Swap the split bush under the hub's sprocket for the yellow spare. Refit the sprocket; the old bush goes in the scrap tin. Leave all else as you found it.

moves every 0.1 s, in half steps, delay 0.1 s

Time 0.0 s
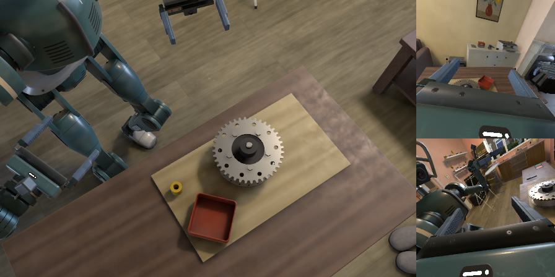C566 R426684333554507584580527446110e344730310 L493666384528506404404504472110e499720480

hold
B501502498
B504509492
B508517484
B511524477
B513528473
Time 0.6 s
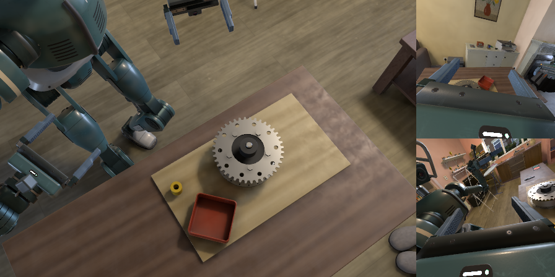C566 R428684334558507581578527443110e346730316 L497666383524506403403504476110e507720478

B514530471
B514529472
B512526475
B509520480
B505512488
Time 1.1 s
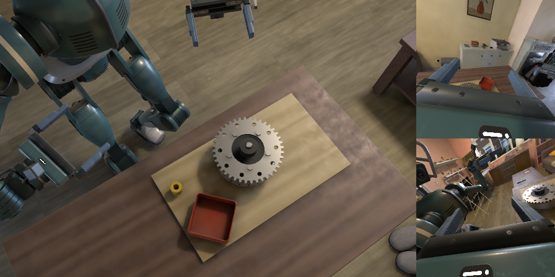C566 R433684338565507575572527436110e349730328 L507666380514506401401504486110e526720474

hold
hold
R506506498498504501460 L501508494503498501460 B500500500
R521514499496508505460 L505520490507496503460
R541524498493514511460 L510536479513490506460
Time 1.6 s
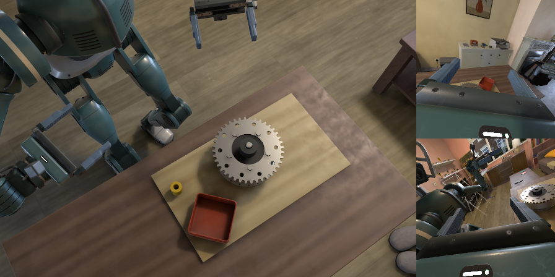C566 R435686339568509573569527433095e349730329 L508668378515509401401503486099e527720473

R556534495490520514460 L515552472519486507461
R564544493489524516460 L516564466523484509500
R568546492487526517465 L518572465525482513500
R569548489486528519500 L515572467526482512500
R565548487486528519500 L514572470526482512500
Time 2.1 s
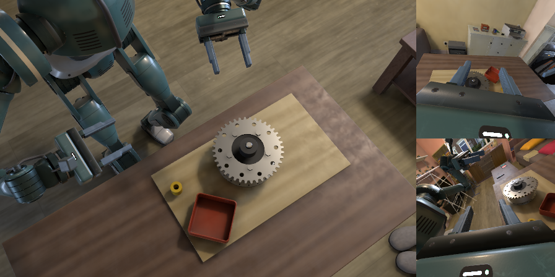C566 R452697337579527555549528417050e350725325 L512685370527531409404498471060e527721464

R561546485486528519500 L512572474526482512500
R558544483486528519500 L508572476526482512500
R552544481487528520500 L506570480526482512500
R549544481487528520500 L505568482526482512500
R545542481486528519500 L502564485526482512500e501482468
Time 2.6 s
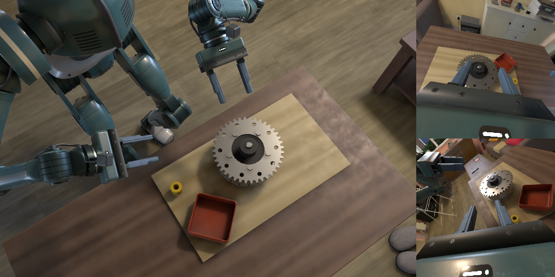C566 R468709332583547530521523405042e357721320 L514704363536555425411497455060e524723453

R540542482486528519500 L500564488526482512500e510464475
R537540479486528519500 L501562490526480512500e510464475
R534536479486528519500 L503560486526482512500e506468472
R528534477486528519500 L511560476517490508500e502482485
R525532480487528517500 L518558469507496503500e498502497
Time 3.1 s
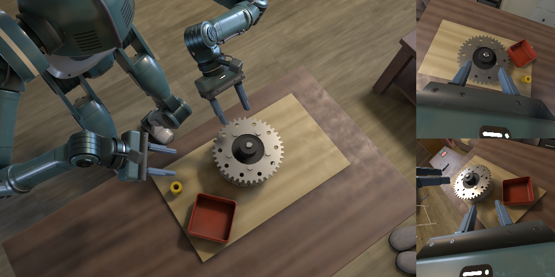C566 R477719327577563502493511401042e369721318 L515720359540573445419500441060e526715447

R522528482487526517500 L519546474
R517524482489522516500 L513528483
R511516488490516511500 L506512491
R506510494494510506500
R502504496
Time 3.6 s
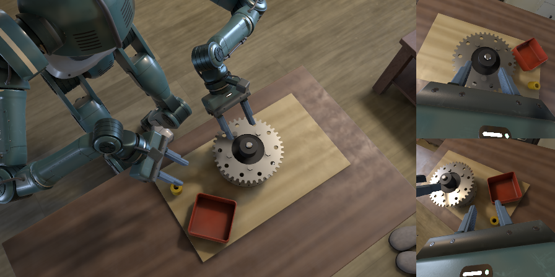C566 R481725324568571483475500403042e379721317 L519727354540574446419500441060e526717447

hold
hold
hold
L503504493
L508512486
L514522474
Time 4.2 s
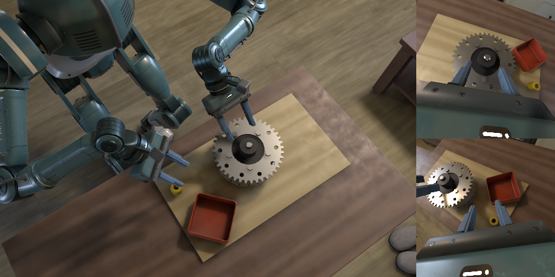C566 R482725323568571482474500403042e379721317 L519728353540574445419500441060e525717447

L522530467
L520530471
L515528479
L509524487
L506520491
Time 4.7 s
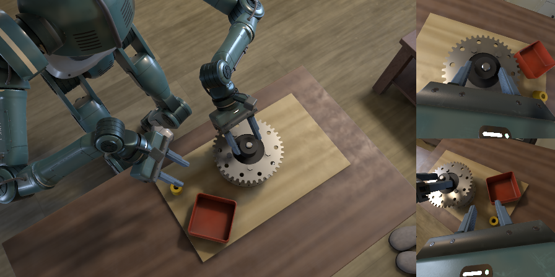C566 R482725323568571482474500403042e379721317 L524736346540574446419500441060e523719445

L502512496
L502504499
hold
L500498500500500500460
L500498500500500500460
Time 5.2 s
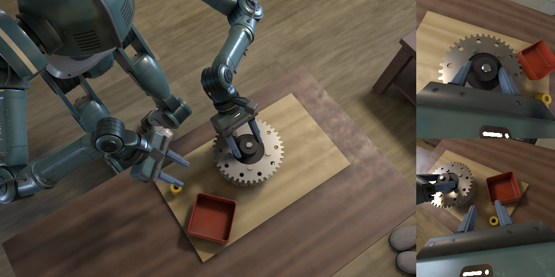C566 R482725323568571482474500403042e379721317 L524737346540574446419500441058e523720445

L500500500500500500460
L500500500500500500460
L500500500500500500490
L500500500500500500490
L500500500500500500490
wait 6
L500494500
L500486500
L500480500
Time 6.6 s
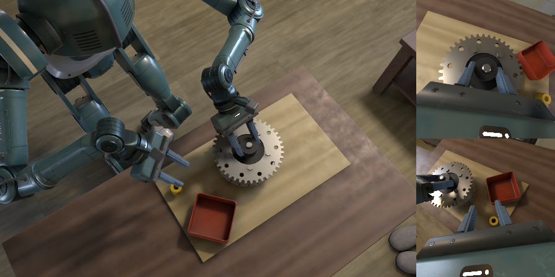C566 R482725323568572482474500403042e379721317 L524737346540574446419500441046e523720444

L499472498
L500470500
L500468500
hold
L500474500
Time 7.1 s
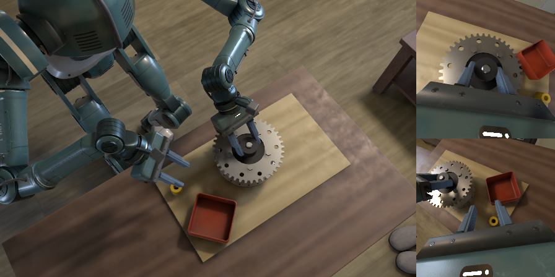C566 R482725323568572482474500403042e379721317 L524736346540575447419501441046e523719443

hold
hold
L500470500
L500464500
L497452502
L497456502
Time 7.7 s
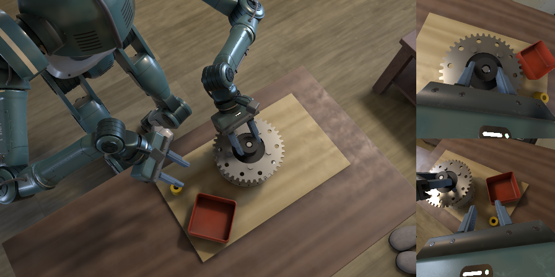C566 R482725323568572482474500403042e379721317 L524734346539575447419501441046e524717443

L498468501
hold
hold
hold
hold
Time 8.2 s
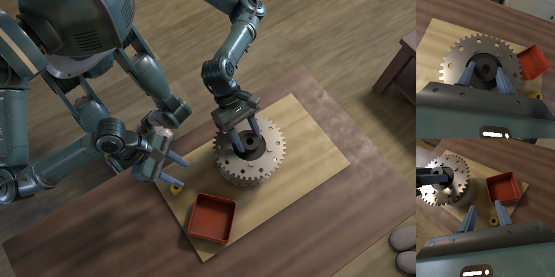C566 R482725323568572482474500403042e379721317 L524730346540574446419500441046e524716443

L497480502
R499498503 L497464502
R505498508 L500436500
R515500516 L509424499
R528502530 L539426501
R541502543 L570444503
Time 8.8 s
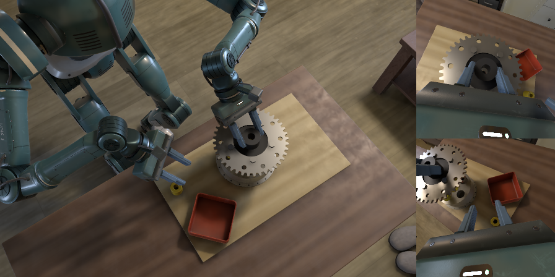C566 R484725325568572482474500403042e384722318 L525718346539574446419500441046e526709440

R555502557 L593470505
R562502565 L600494505
R563502566 L600514505
R562502565 L596528506
R558500558500500500500 L591540506
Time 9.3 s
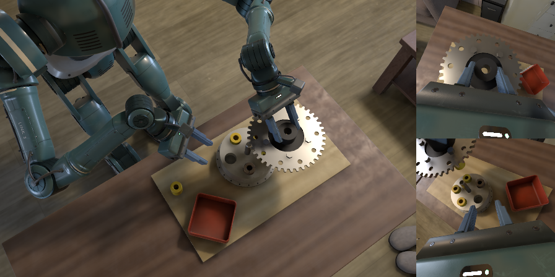C566 R500726341567572482474500403042e405723324 L551716346539574446419500441046e528707445

R548500550 L589546505
R532500536 L581552505
R519500523 L573556506
R507500512 L553556505
L533554503
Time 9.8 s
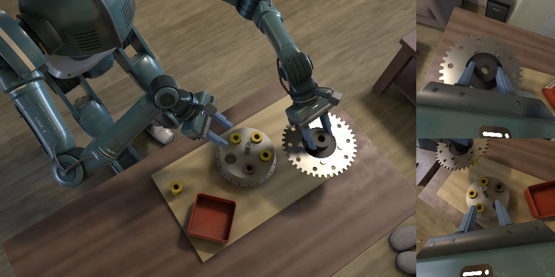C566 R510727352567572482474500403042e415723329 L573732347539574446419500441046e528710446

L513542501
L500526500
L494508502
hold
L498490501
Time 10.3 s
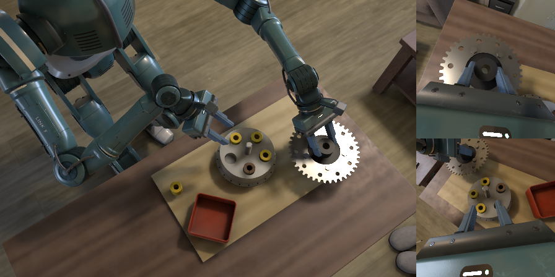C566 R510727352567572482474500403042e414723329 L576742347539574446419500441046e527713446

hold
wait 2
L497488502
hold
L497488502498500497500
hold
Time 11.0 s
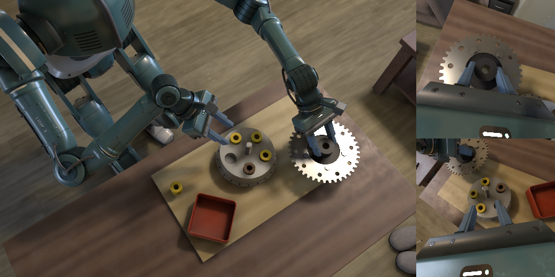C566 R510727352567572482474500403042e414723329 L576741347540574446419500441046e527713446

hold
hold
L498494501498500504500
R497496502 L498498501497500507500
L499504503498500511500
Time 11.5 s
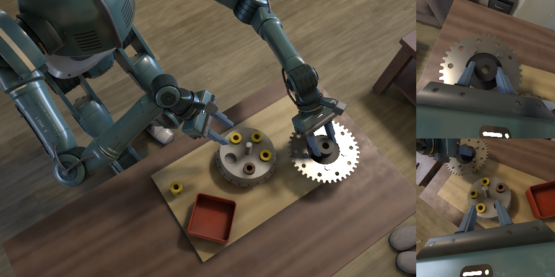C566 R510727352567572482474500403042e414723329 L576742347538574445419498441046e527713446

R498498501 L499508503498500515500
L499506503499500513500
L498502501497500507500
L498504504
L498512501500500500514
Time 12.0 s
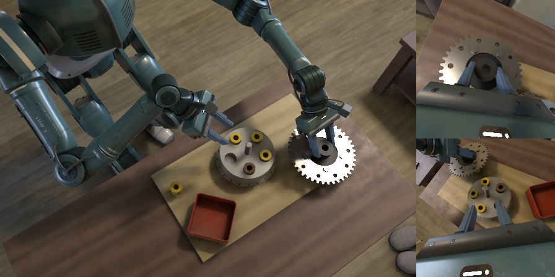C566 R510727352567572482474500403042e414723329 L576746347530577444420489441046e526714445

hold
hold
L499510503501500502500
hold
hold
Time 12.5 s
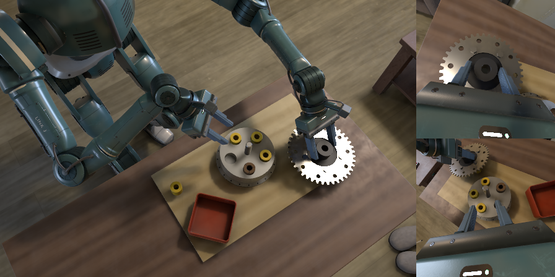C566 R510727352567572482474500403042e414723329 L576746347530577444420489441060e526714445

hold
hold
hold
L501504502
hold
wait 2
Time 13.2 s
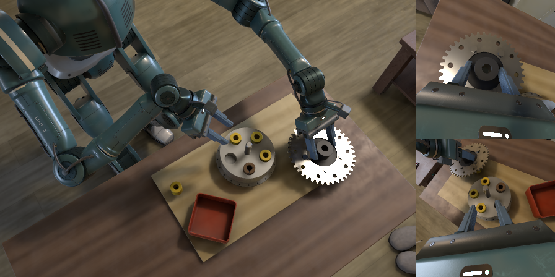C566 R510727352567572482474500403042e414723329 L576747347530577444420489442060e526714445

R501490497 L500490500
R505480492 L500476500
R515480483500492500500 L494454499
R525488472500484500500 L486440497500500500460
R531496464500476500500 L458450493500510496460
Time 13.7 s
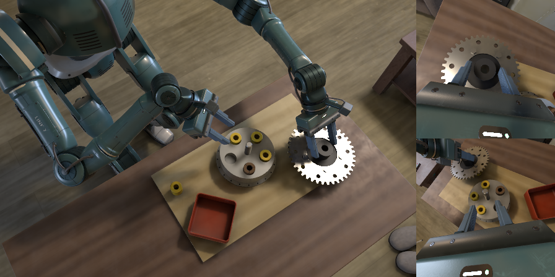C566 R512723349568572485478500402042e415720328 L575740347530577444420489442059e527711445

R536498460499470498500 L428472491497522492460
R538500459501468497500 L408492489497526492460
R538506459501468497500 L403502488499528491463
R534516460499472498500 L400504485499528491500
R531528466499476498500 L403504485497528492500
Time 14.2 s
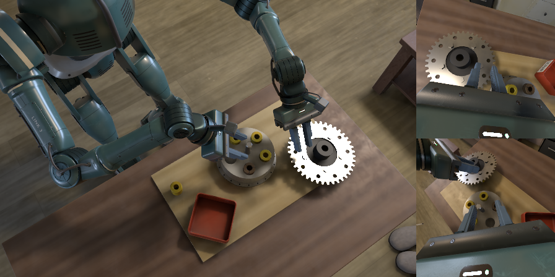C566 R522724339570571504506500400042e415716326 L554735345524574438409495459014e527715451

R519546478 L413504489497526492500
R510560489500496500500 L429506493498522494500
R502554496 L456508494
R500536500 L476512496500504500500
R499516498 L490510499
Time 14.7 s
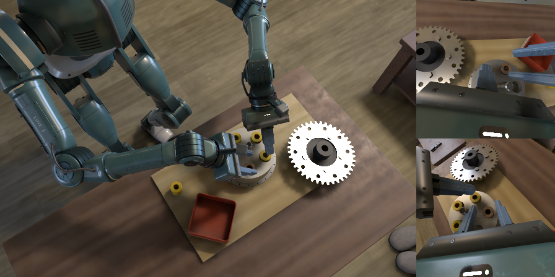C566 R525736335570571510514500401042e415720328 L536737342517572433403500475000e526718452

R499504498
R500500500
hold
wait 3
R502500499 L502498499
hold
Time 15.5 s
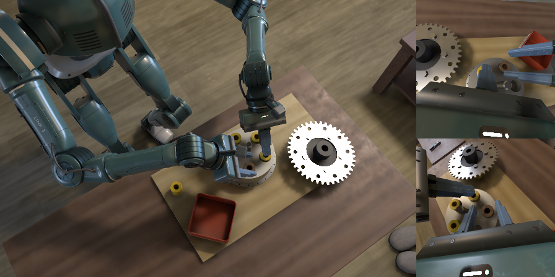C566 R525738334570571510514500401042e415721328 L536737342517572433403500476000e526718452

hold
R500500500
hold
R500502500
R500506500 L500508500
R501514502 L499516498
R501522502 L499522498
R501526502 L500522500
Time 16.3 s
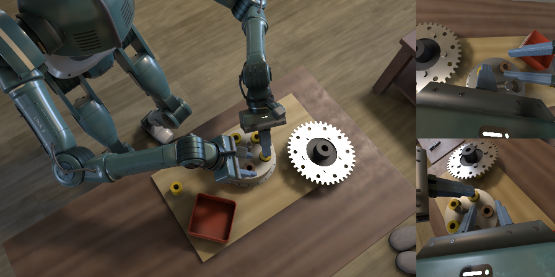C566 R526740335570571510514500401042e415722328 L536739342517572433403500476000e526720452

R500524500
R500518500 L501508502
R500510500
hold
hold
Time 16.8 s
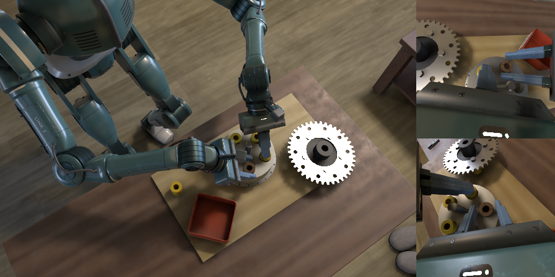C566 R526744335570571510514500401042e414723329 L536741342517572432403500476000e525720452

R500500500500500500460
R500500500500500500460
R502502499500500500462
hold
R500502500
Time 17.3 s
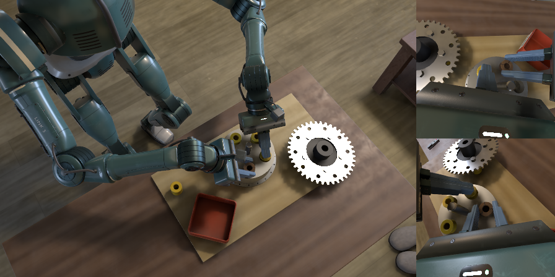C566 R526744335570571510514500401030e414723329 L536741342517571432403500476000e525720452

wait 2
L501520502
R500500500 L500530504
R503492501 L500538504
R503484501 L499542506
R503472501 L499544506
R504462500
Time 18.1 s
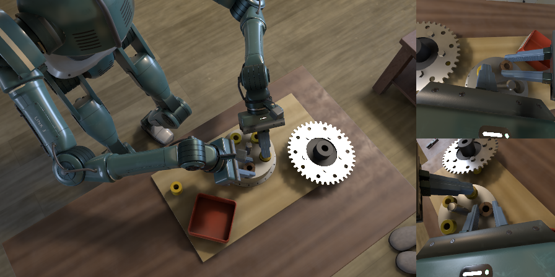C566 R525744335569572509513500401030e415722329 L536741342518569430403500476000e525721454

R506458498
R506462498
R501474497
R500504496
hold
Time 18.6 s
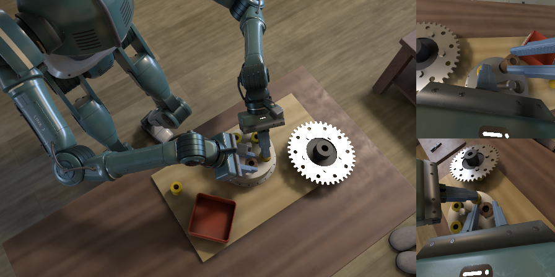C566 R526735335570570510514500401030e416720328 L536741342518569430403500476000e525721454

R503512498
L500542504
R497500492 L499524503
R490492485500502500500 L500504500
R478494469500510500500 L500492500
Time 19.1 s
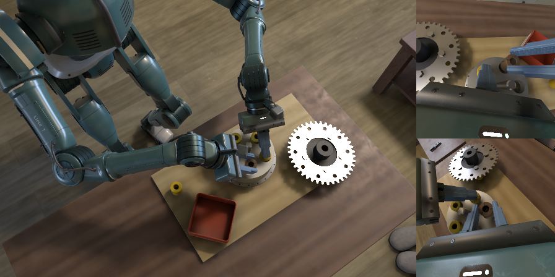C566 R525736334570571510514500401030e415720327 L536741342517570431403500476000e525720453

R465500456500520500500e466512488 L503476501
R452506438500530500500 L508452502
R442512428501534502500 L518442505500498500540
R438514421501536502500 L539454513500490500540
R438518421500536500500 L561476521503480501540
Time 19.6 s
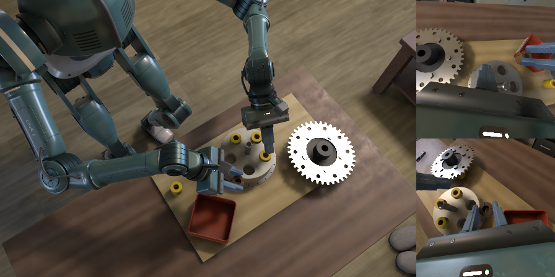C566 R514737318570571493490500400030e402723323 L538731343518572433403500475007e528715452

R442520428500534500500 L581494527503472501540
R452524438500530500500 L590502530502468499539
R467540459498518501500 L592508534502468499500
R482554478 L587510533500470500500
R492550491500502500500 L574512527500476500500
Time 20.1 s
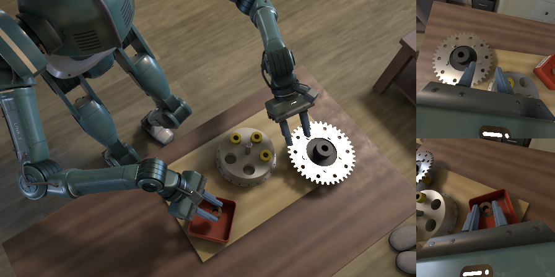C566 R501745303566571476466500406030e392726322 L560730351534573441413500450052e529713454

R496534498 L558516520500482500500
R500516500 L534518512
R500506500500500500516 L513522506
L504514502502500499500
hold
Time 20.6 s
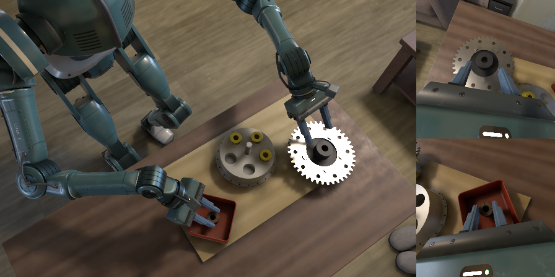C566 R501751302566571476466500406034e391728323 L571735355540573445419500441060e529713455

hold
hold
L499500498
hold
hold
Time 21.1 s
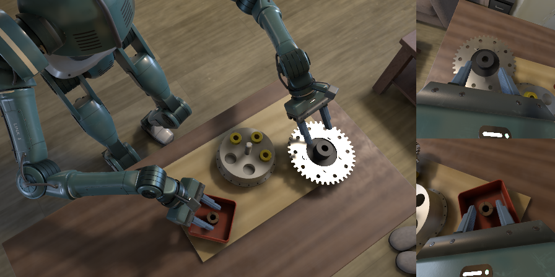C566 R501751302566571476466500406046e391728323 L571735354540574445419500441060e529713455

hold
R500490500
R498478504
R484468512
R467464526
R447472543500502500500
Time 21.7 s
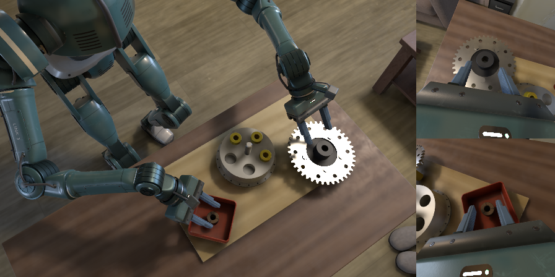C566 R498746304566571476466500406046e388727321 L571735354540574445419500441060e529713455

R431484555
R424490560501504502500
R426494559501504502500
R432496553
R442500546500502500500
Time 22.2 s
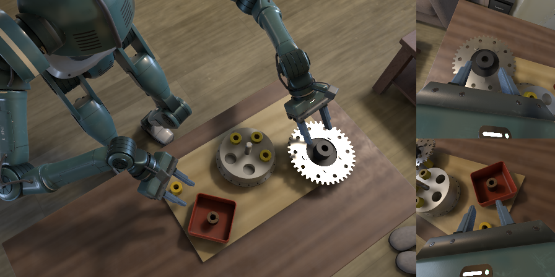C566 R480742318566571474463500407046e372728321 L571735354540574445419500441060e529713455

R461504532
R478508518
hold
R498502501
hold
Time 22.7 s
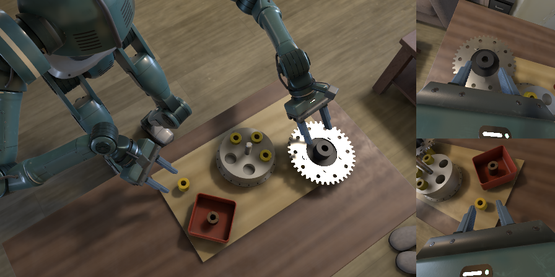C566 R472743324565571473462500407046e367728322 L571735354540574445419500441060e529713455

hold
R500500500
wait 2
R508502505500498500500
R517502508500494500500
R534500516500488500500
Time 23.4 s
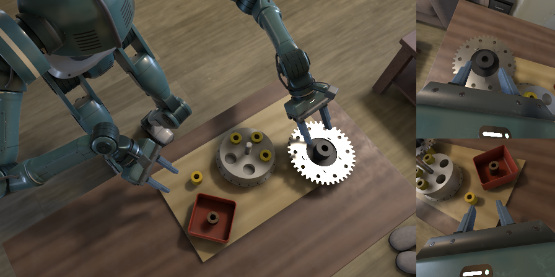C566 R474743325566571475464500407046e368728322 L571735354540574445419500441060e529713455

R546500521500484500500
R547500522500482500500
R541500519500482500500
R528500515500488500500
R520500509
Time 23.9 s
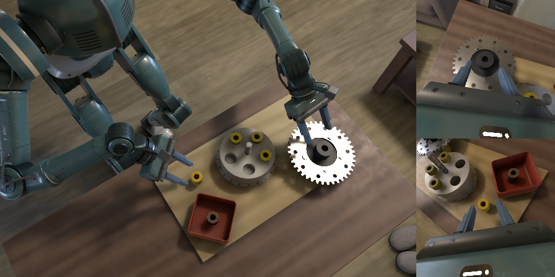C566 R485743330569571484478500403046e378730322 L571735354540574445419500441060e529713455

R510500505
hold
hold
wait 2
R504510500
R511520498
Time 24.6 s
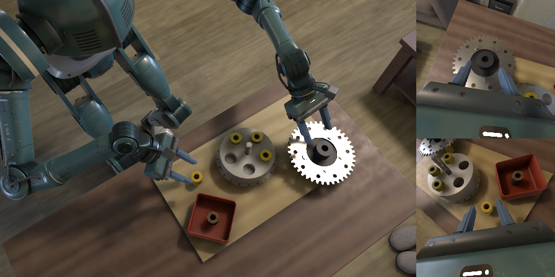C566 R486744331569571484478500402046e379730323 L571735354540574445419500441060e529713455

R517530497
R519536497
R513534499
R504526500
R500514500
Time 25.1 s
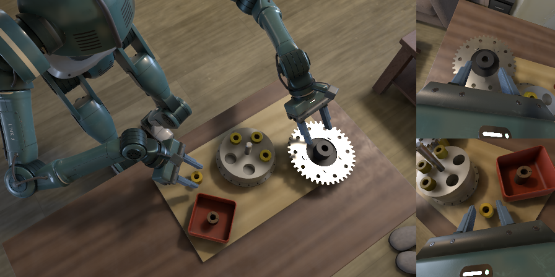C566 R490752330569571484478500402046e381733325 L571735354540574445419500441060e529713455

hold
hold
R500500500500500500460
R500500500500500500460
R500500500500500500461
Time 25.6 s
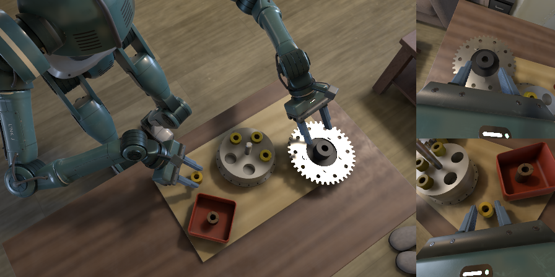C566 R490752330569571484478500402032e381734325 L571735354540574445419500441060e529713455

hold
hold
hold
R500486500 L504506495498500504500
R503470501 L510514489497500507500
R512448500 L516526480496500512500
